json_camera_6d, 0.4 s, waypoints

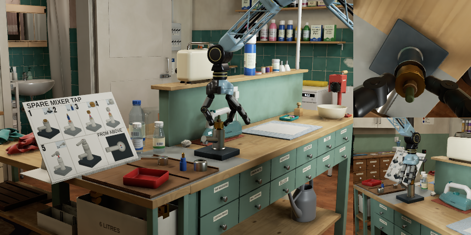R 179 15 1889, 1 99 17, 99 2 -14, 36, tips 0 -34 175, 30 115 165, 0 25 178, -30 114 165. Camera 482, 0 -99 -17
{"arm": {"position": [0.179, 0.015, 1.889], "rotation": [0.138, -0.169, 0.976, 0.990, 0.016, -0.137], "gripper": 0.036, "thumb": [0.000, -0.034, 0.175], "index": [0.030, 0.115, 0.165], "middle": [0.000, 0.025, 0.178], "ring": [-0.030, 0.114, 0.165]}}

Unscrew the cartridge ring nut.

{"arm": {"position": [0.179, 0.014, 1.890], "rotation": [-0.585, -0.138, 0.799, 0.811, -0.101, 0.576], "gripper": 0.021, "thumb": [0.000, -0.013, 0.169], "index": [0.030, 0.102, 0.173], "middle": [0.000, -0.005, 0.165], "ring": [-0.030, 0.101, 0.173]}}
